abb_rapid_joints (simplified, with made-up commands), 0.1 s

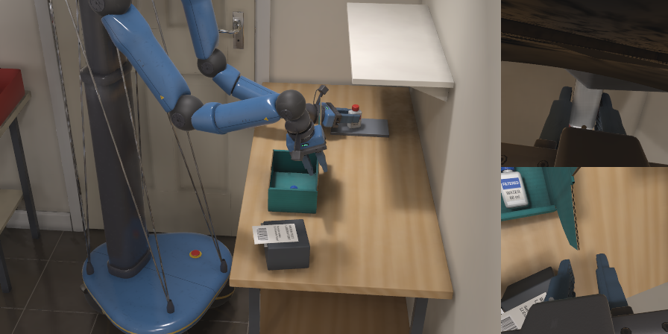R joints 3 31 83 18 -100 -109, 661 -177 210, 25 29 -92, 89 32 34, 28. L joints 9 4 65 -103 -32 -68, 587 410 57, 75 64 -19, -65 76 0, 30. Torso joints 745. Base. Camera 1170 -1711 1241, -35 77 -54, 91 42 0
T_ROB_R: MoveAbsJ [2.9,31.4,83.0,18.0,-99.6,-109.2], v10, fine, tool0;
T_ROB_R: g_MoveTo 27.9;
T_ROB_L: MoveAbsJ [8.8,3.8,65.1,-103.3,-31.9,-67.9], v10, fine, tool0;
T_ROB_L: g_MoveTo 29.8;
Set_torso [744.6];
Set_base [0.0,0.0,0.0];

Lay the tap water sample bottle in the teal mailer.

T_ROB_L: MoveAbsJ [8.2,2.7,70.5,-93.9,-32.5,-76.0], v400, fine, tool0;
T_ROB_L: g_MoveTo 21.9;
